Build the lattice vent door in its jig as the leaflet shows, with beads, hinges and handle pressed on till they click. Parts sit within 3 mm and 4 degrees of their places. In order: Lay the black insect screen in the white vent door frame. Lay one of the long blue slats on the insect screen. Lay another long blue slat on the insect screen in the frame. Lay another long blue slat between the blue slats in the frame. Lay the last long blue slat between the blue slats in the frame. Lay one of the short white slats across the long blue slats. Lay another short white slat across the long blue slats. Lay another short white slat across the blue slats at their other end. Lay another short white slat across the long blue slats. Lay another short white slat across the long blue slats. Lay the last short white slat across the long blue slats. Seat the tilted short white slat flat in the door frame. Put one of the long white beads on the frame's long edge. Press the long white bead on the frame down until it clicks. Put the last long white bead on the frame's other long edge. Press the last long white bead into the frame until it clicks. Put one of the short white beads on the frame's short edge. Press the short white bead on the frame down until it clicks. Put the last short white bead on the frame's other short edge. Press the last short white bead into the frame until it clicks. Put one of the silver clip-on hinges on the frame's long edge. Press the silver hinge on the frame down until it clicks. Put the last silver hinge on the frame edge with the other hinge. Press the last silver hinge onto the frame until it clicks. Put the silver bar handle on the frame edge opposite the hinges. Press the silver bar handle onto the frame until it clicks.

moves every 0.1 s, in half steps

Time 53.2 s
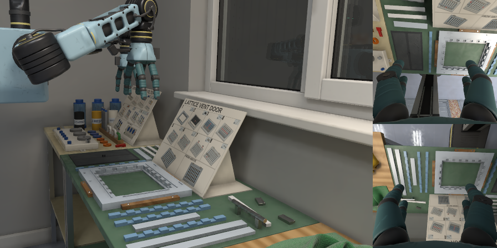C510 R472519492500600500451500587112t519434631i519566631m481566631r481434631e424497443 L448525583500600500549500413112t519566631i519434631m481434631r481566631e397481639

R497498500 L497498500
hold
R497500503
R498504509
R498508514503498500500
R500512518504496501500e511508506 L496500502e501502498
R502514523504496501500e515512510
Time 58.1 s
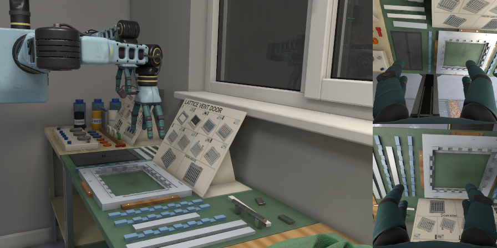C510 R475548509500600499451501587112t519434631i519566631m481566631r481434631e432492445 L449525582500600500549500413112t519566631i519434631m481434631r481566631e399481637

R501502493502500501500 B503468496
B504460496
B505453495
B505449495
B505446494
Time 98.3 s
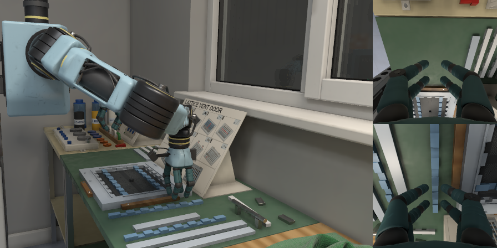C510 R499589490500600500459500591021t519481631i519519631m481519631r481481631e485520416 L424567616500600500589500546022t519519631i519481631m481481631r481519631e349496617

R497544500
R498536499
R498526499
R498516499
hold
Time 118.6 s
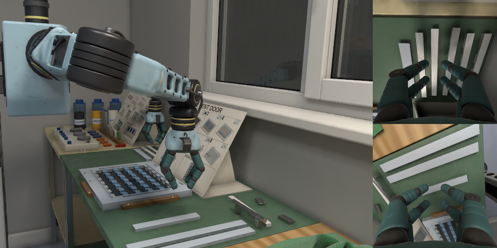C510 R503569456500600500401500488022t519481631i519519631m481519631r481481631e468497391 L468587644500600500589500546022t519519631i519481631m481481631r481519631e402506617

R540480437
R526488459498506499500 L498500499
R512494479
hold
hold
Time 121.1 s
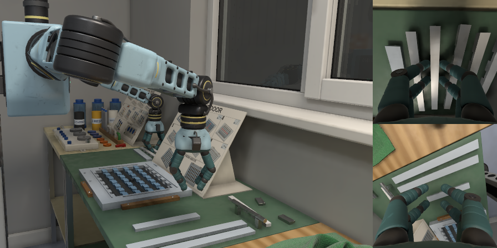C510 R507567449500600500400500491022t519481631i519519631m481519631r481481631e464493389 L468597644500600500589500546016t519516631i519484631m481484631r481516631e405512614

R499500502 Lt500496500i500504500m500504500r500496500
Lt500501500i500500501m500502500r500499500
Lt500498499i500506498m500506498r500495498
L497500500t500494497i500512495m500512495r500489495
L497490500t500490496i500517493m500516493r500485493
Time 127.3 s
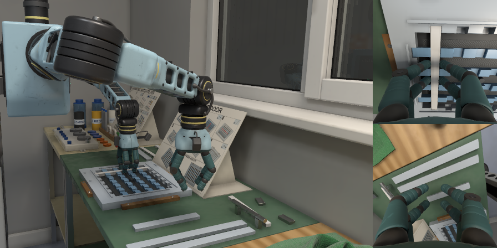C510 R508567449500600500400500491022t519481631i519519631m481519631r481481631e464494389 L452595559501600500547500412015t519516630i519485631m481484631r481516630e407510614

hold
Li500498500m500498500r500501500
Lt500501500i500498500r500502500
Li500498500
Lt500502500m500499500
hold
Lt500501500
L497494500t500500501r500501501
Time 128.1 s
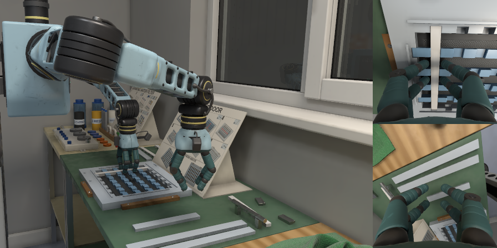C510 R508567449500600500400500491022t519481631i519519631m481519631r481481631e464494389 L452595559501600500547500412022t519519630i519481631m481481631r481519630e407510614

L497480500
L498468506499496502500
L502460520499490502500
L503464544500476500500
L510476576500456500500
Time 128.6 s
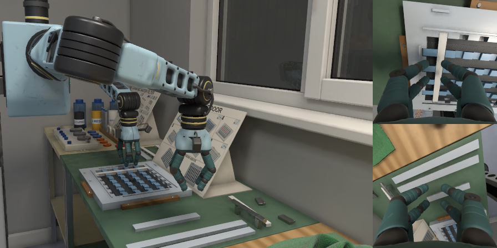C510 R508567449500600500400500491022t519481631i519519631m481519631r481481631e464494389 L452588562500600500552500415022t519519631i519481631m481481631r481520631e404507616

L514490605500438500500
L518498629500426500500
L519498643500420500500e446486518
L519498649502416501500e459486512
L519498649502414501500e470488508
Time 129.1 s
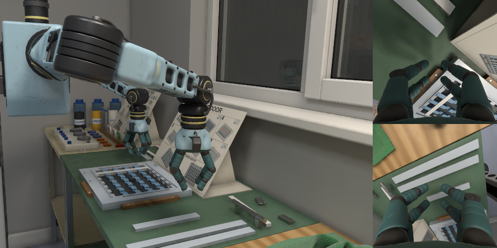C510 R508567449500600500400500491022t519481631i519519631m481519631r481481631e464493389 L457587594500600499593500462022t519519631i519481631m481481631r481520631e391504620

L521498647503414500500
L521496647501416498500
L520496644503418500500
L519496633503422500500
L516498612503434500500
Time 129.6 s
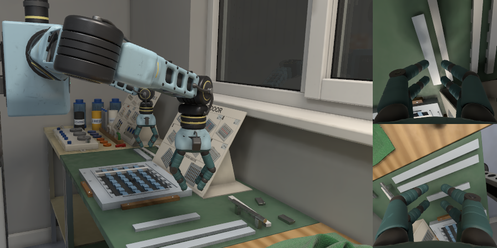C510 R508567449500600500400500491022t519481631i519519631m481519631r481481631e464493389 L461587626499600499597501526022t519519631i519481631m481481631r481520631e390504621

L512498586503450500500
L507500558503466500500
L504500532503480500500
L501502514
L499502504
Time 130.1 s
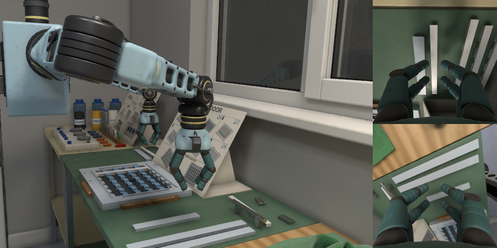C510 R508567449500600500400500491022t519481631i519519631m481519631r481481631e464493389 L463587637499600500589501546022t519519631i519481631m481481631r481520631e393505620

L500502500501500498500
hold
L498500499
hold
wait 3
L506504484
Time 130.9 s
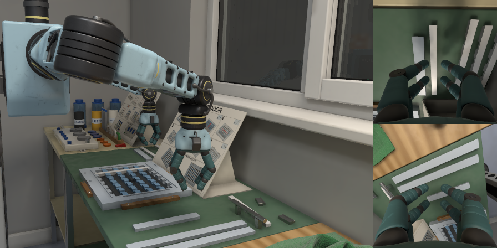C510 R508567449500600500400500491022t519481631i519519631m481519631r481481631e464493389 L463587637500600500589500546022t519519631i519481631m481481631r481520631e393505620

L514510467500498500500
L516520459
L516528462500498500500
L509536474
L503540487
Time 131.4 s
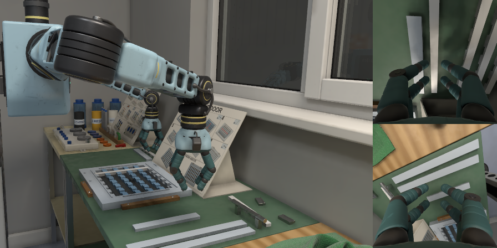C510 R508567449500600500400500491022t519481631i519519631m481519631r481481631e464493389 L466593630500600500588500547022t519519631i519481631m481481631r481520631e397507618

L498536499
L497526500
L497514500
hold
hold
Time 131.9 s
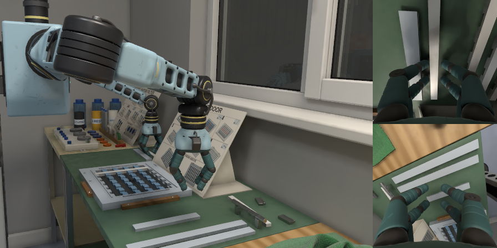C510 R507567449500600500400500491022t519481631i519519631m481519631r481481631e464493389 L466597630500600500588500547021t519519631i519481631m481481631r481519631e398510617

hold
Lt500495500i500504500m500504500r500495500
hold
Lt500495500i500504500m500504500r500495500
Lt500495500i500504500m500504500r500495500
Lt500499500i500499500m500504500r500495500
Lt500498499i500503499m500502499r500497499
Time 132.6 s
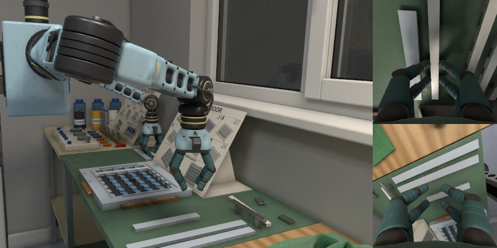C510 R508567449500600500400500491022t519481631i519519631m481519631r481481631e464493389 L467597630500600501588499547014t519514632i519484631m481485631r481515632e398510617

Lt500494498i500509497m500508497r500491497
Lt500490496i500516494m500514494r500485494
Lt500489495i500517493m500516493r500483493
Lr500484493
Lt500490496
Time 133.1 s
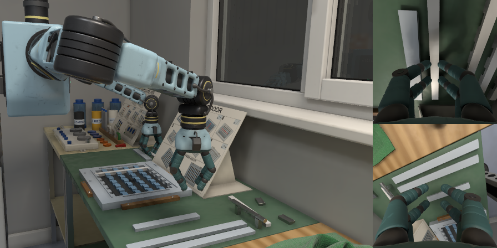C510 R508567449500600500400500491022t519481631i519519631m481519631r481481631e464493389 L466597630500600500588500547011t519513631i519486631m481487631r481514631e398510617

hold
hold
L497490500
L496474499
L488454490498506499500
L474446478498516499500
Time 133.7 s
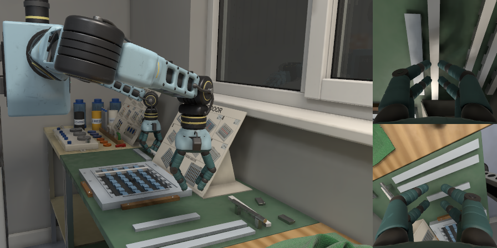C510 R508567449500600500400500491022t519481631i519519631m481519631r481481631e464493389 L466594629500600500589500546011t519513631i519486631m481486631r481513631e396508618

L450452453497532497500
L431468430495548496500e428474518
L416482407495562496500e420478514
L410494389493570496500e423486509
L413498376494574495500e435494503
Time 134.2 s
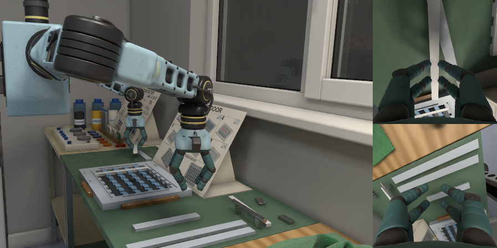C510 R507567449500600500400500491022t519481631i519519631m481519631r481481631e464493389 L451587613503600498599497510011t519513631i519486631m481486631r481513631e379503622

L421498367494576495500e450496500
L436498358494576492500e476502498
L452498354494576492500e501508498
L472500349494576492500e534514500
L490498349495574491500e566520495
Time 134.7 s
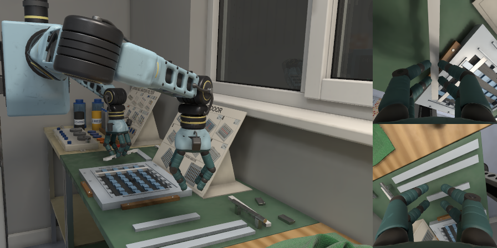C510 R507567449500600500400500491022t519481631i519519631m481519631r481481631e464493389 L439587581506599492588491453011t519513631i519486631m481486631r481513631e375503622

L510498350496574489500e598524488
L525498357496572489500
L534502378498562490500
L534508403498550490500
L528516432496536492500
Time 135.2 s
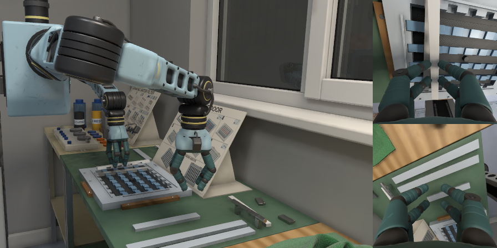C510 R508567449500600500400500491022t519481631i519519631m481519631r481481631e464494389 L445588550508599487550485415011t519513631i519486631m481486631r481513631e398509618

L519520458498524493500
L509518479
L502512491
hold
hold
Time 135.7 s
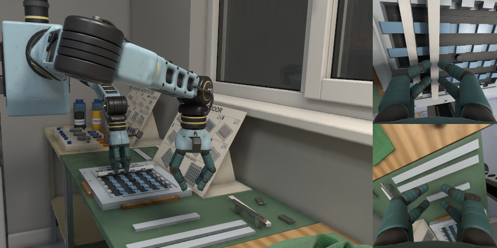C510 R508567449500600500400500491022t519481631i519519631m481519631r481481631e464493389 L448591546509599486543483411011t519513631i519486631m481486631r481513631e404512615

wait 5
L499502502
L499506502
L499510502499502502500
L497508500
L494504501499500502500
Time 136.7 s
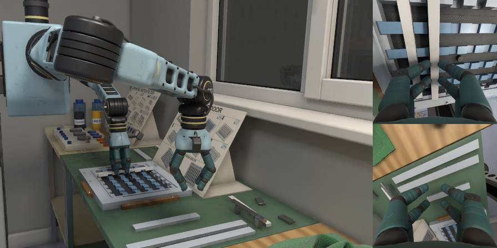C510 R508567449500600500400500491022t519481631i519519631m481519631r481481631e464493389 L448592546508599485543483411011t519513631i519486631m481486631r481513631e404512614

L494502501499500502500
L496502502
L499502504
L500504503503500503500
L500506500511500506500
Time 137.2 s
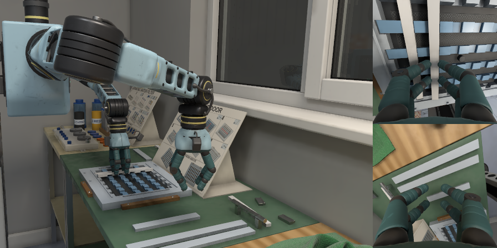C510 R508567449500600500400500491022t519481631i519519631m481519631r481481631e464493389 L447593546507599485543483411011t519513631i519486631m481487630r481513631e404513614

L500508497518500510500
L501510496525500510500
L501508496524500509500
hold
L498500499506500502500
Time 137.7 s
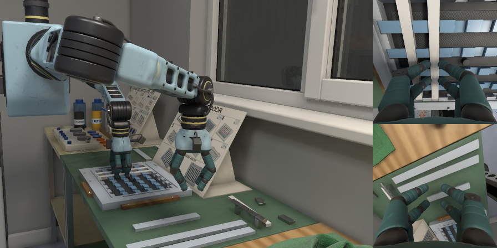C510 R508567449500600500400500491022t519481631i519519631m481519631r481481631e464493389 L448595546500600500544500410011t519513631i519486631m481487630r481513631e413514609

hold
Lt500491497r500485494
hold
Lt500495498i500508497m500508497r500492497
Lt500500499i500499500m500499500r500499500
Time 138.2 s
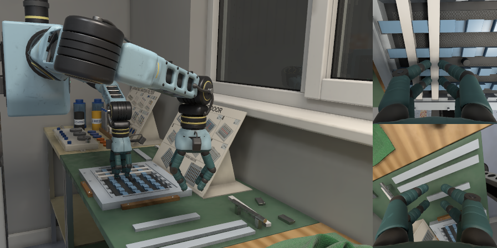C510 R508567449500600500400500491022t519481631i519519631m481519631r481481631e464493389 L448595546500600501544501410011t519513631i519486631m481487630r481514631e413514609

Lt500502500i500498500m500498500r500502500
Lt500504500i500496500m500496500r500504500
hold
hold
Lt500502500r500502500
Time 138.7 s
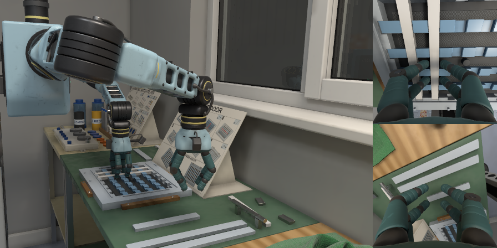C510 R508567449500600500400500491022t519481631i519519631m481519631r481481631e464493389 L448595546500600501544501410019t519517631i519482631m481482631r481518631e413514609

Lm500499500
hold
Lt500501500
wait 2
R505502512 L499486502
R515508526500496500500 L497472503
R534518549500492500500 L494458513
R551528573500486500500 L489452529
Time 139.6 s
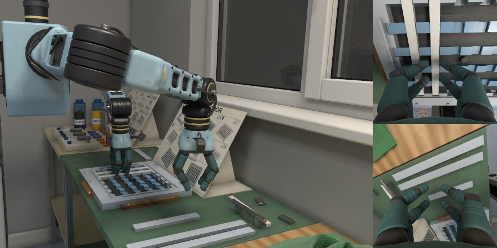C510 R511569453500600500401500489022t519481631i519519631m481519631r481481631e468498391 L447591546500600501544501410022t519519631i519481631m481481631r481519631e413512610

R565536593500484500500e582572576 L480456559e447462539
R574540608500480497500 L470464587e419456550
R579540615500480497500 L461466613
R580540616500478497500 L455464626
R580540613500480497500 L451462634
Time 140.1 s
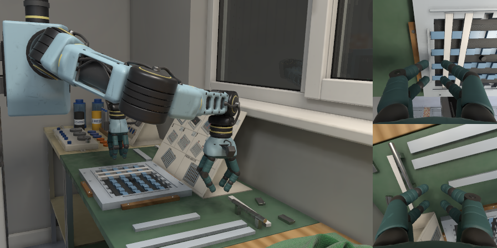C510 R528578476498600500403498475022t519481631i519519631m481519631r481481631e486513413 L441582566500600500544500410022t519519631i519481631m481481631r481519631e392503620

R577540608501480496500 L450462635
R564536595501482496500 L453462635
R553528578501486496500 L453464635
R539518553501490496500 L454464633
R524512533501494496500 L454464628
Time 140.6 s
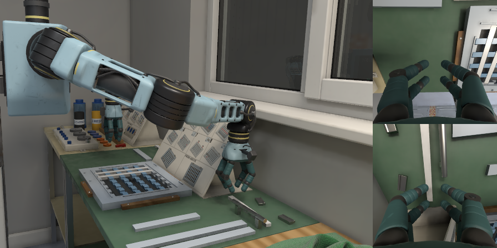C510 R541586495498600500407498463022t519481631i519519631m481519631r481481631e493519439 L432574593500600500544500410022t519519631i519481631m481481631r481519631e361497620

R513508516 L459468612
R506506505 L466474591
L478482565
L485488543
L493492520500500500500
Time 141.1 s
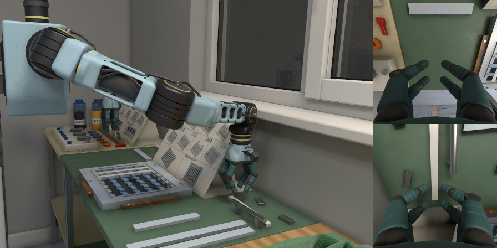C510 R543588499499600500408499462022t519481631i519519631m481519631r481481631e494520442 L424568615500600500544500410022t519519631i519481631m481481631r481519631e349496617

hold
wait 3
R498500499
hold
L498500496
hold
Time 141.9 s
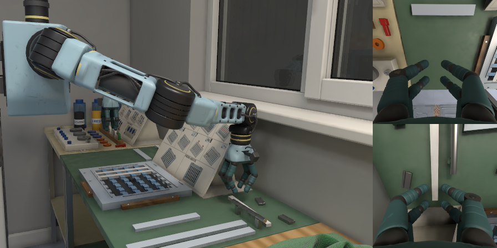C510 R543588499500600500408500462022t519481631i519519631m481519631r481481631e494520442 L423567617500600500544500410022t519519631i519481631m481481631r481519631e348496616

L500498497
L500498497
hold
hold
R497514497
R498530496
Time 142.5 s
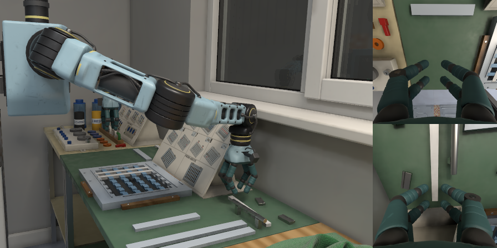C510 R543589499500600500408500462022t519481631i519519631m481519631r481481631e494520442 L424567616500600500544500410022t519519631i519481631m481481631r481519631e349496616

R498542496
R500542497
R498536499
R498526499
R497516497
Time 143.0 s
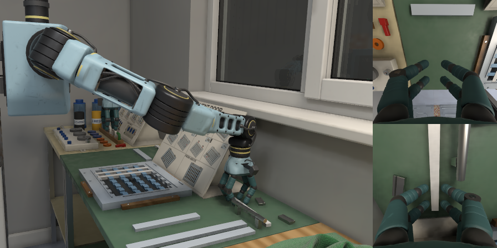C510 R543597499499600500408499462022t519481631i519519631m481519631r481481631e492523445 L424567617500600500544500410022t519519631i519481631m481481631r481519631e349496616

hold
R498502499
hold
Rm500499500
Rt500503499i500494498m500494498r500505498
Rt500507498i500489496m500488496r500511496
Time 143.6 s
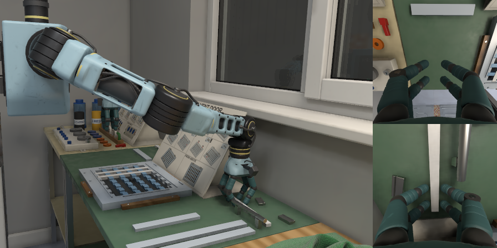C510 R543598499500600500408500462019t519482630i519517630m481516630r481483630e492524445 L424567617500600500544500410022t519519631i519481631m481481631r481519631e349496616

Rt500510497i500485495m500484495r500515495
Ri500488496
Rm500489496r500512496
hold
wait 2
R498486499
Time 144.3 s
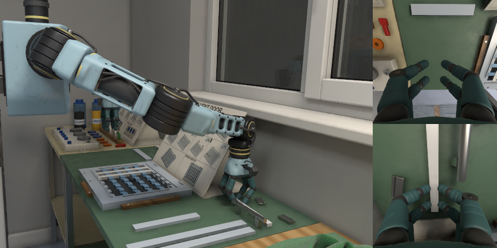C510 R543598499500600500408500462011t519485629i519513629m481513630r481486629e492524445 L424567617500600500544500410022t519519631i519481631m481481631r481519631e349496616

R498470499
R498452499
R497442495500502500500
R486436491498508499500
R473436485498518499500e505474460
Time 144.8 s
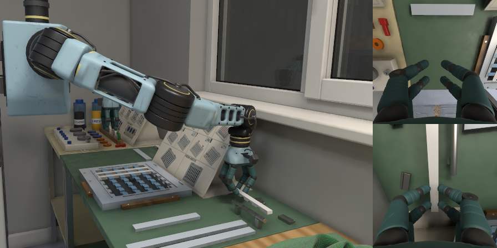C510 R543589498500600500407500462011t519485629i519513629m481513630r481486630e493520441 L424567617500600500544500410022t519519631i519481631m481481631r481519631e349496616

R444454477497534497500
R415474471495552496500
R388490472495566496500
R372496479494576495500
R366498498494580495500
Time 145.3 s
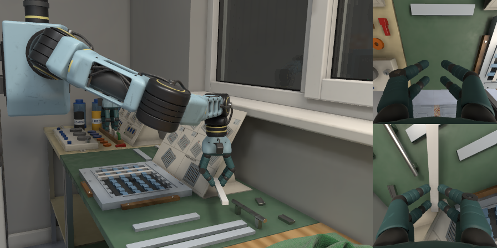C510 R524581493504600496400505503011t519485629i519513629m481513630r481486630e490519426 L424567616500600500544500410022t519519631i519481631m481481631r481519631e349496616

R364500520495582493500
R371500546496582492500
R380502566496582492500
R394508584496582489500
R406516594497578487500
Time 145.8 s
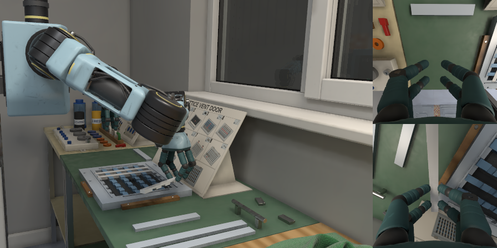C510 R498581501507599490419512557011t519485629i519513629m481513630r481486630e489527433 L424567616500600500544500410022t519519631i519481631m481481631r481519631e349496616

R426530589499568489500
R443538575501554490500
R464540553501538493500
R478532533501524496500
R489522517501512498500
